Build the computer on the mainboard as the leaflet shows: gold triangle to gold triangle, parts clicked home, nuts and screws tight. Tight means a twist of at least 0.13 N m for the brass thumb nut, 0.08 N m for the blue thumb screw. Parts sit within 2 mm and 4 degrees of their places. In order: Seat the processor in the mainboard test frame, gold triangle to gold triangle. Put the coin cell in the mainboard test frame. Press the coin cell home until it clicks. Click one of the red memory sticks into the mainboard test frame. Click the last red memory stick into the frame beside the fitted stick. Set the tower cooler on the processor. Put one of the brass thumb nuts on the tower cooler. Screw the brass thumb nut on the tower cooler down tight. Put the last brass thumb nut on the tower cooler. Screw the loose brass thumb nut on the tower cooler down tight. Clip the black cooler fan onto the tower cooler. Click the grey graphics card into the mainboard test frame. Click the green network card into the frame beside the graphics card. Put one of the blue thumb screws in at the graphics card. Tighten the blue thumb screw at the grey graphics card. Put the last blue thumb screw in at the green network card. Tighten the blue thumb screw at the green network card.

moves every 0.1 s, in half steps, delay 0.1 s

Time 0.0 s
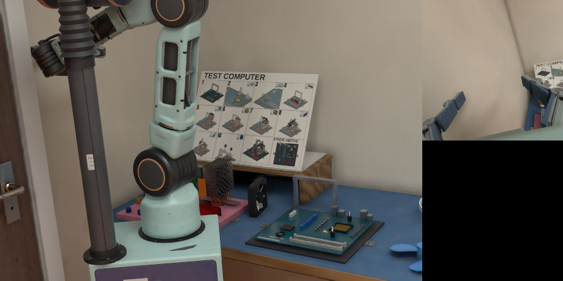C516 R404554696497507600599510502138e482521591

hold
R500496500
R500482500e500482500
R500466500e500464500
R500454500e501456498
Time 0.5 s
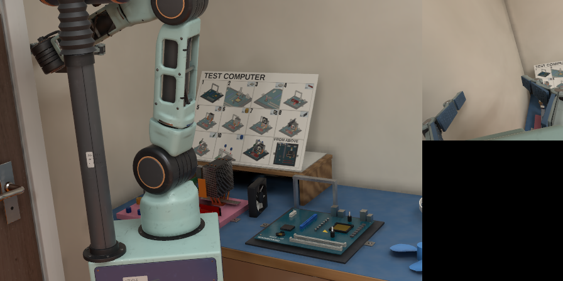C516 R404549696497507600599510502138e482518591

R500448500e504458497
R500450500e503460499
R500458500e500460500
R500464500e499460502
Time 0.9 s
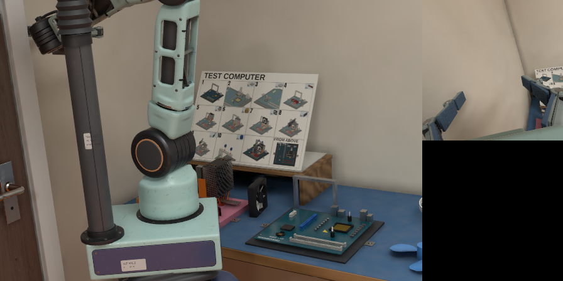C516 R404539696497507600599510502138e483509590

R500466500e499460502
R500474500e496460503
R500486500e495474502
hold
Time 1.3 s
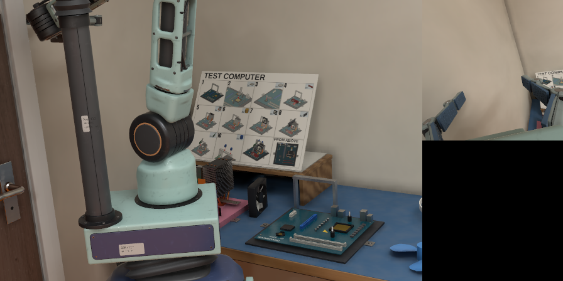C516 R405533696497507600599510502138e482501591

hold
R500500500
hold
B500500499
B498501493
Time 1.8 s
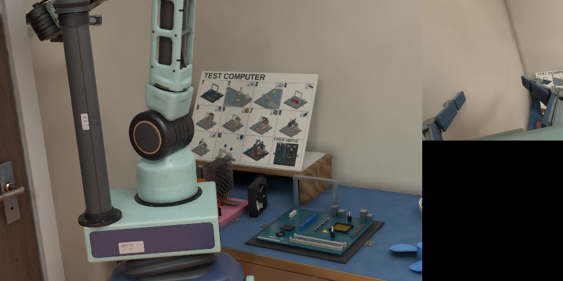C516 R405533696497507600599510502138e482501591

B494503481
B489506468
B485509456
B481511445
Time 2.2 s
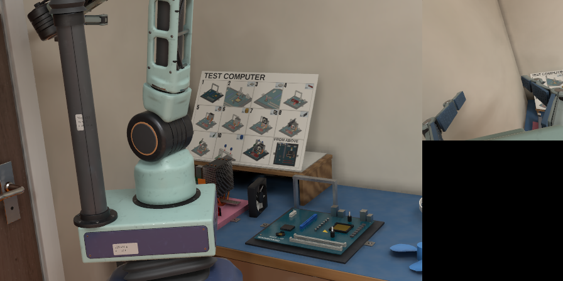C516 R412533697506507600599510493138e479501585

B479512436
B477513429
B477514426
B476515426
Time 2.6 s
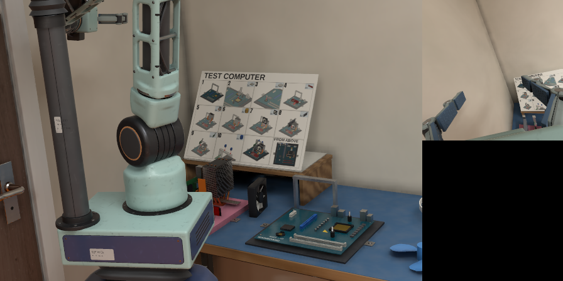C516 R428533696526507596596510473138e471501573

B476514427
B478513431
B480512438
B483510448
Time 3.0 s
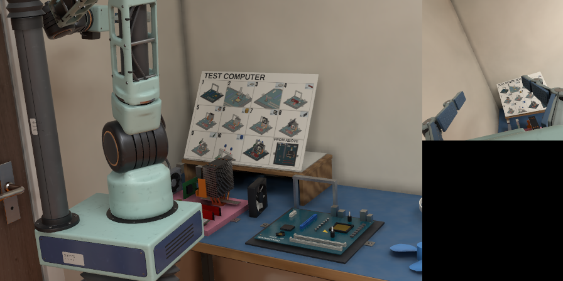C516 R444533692546507589588510453138e460501562

B486508458
B491505470
B495503483
hold
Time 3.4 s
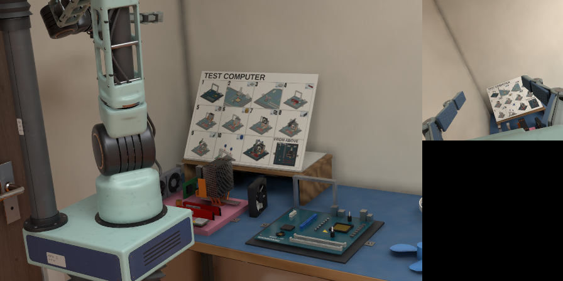C516 R451533690555507584583510445138e455501559

hold
hold
hold
hold
R502504501498500499500
